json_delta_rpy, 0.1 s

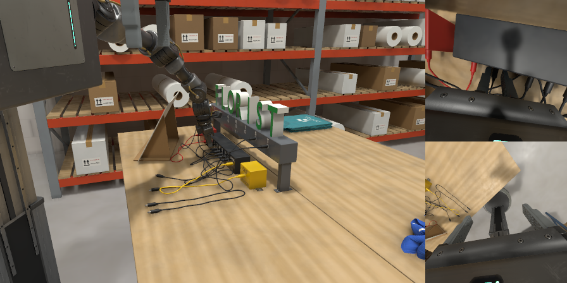R 380 -77 534, 0 0 -100, 0 -100 0, 110. L 276 819 50, 8 34 -94, 49 -83 -26, 23. Base. Camera 580 -557 530, -19 93 -32, 98 20 -1

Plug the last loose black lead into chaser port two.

{"left": {"position": {"x": -1.5, "y": -5.1, "z": 8.7}}}
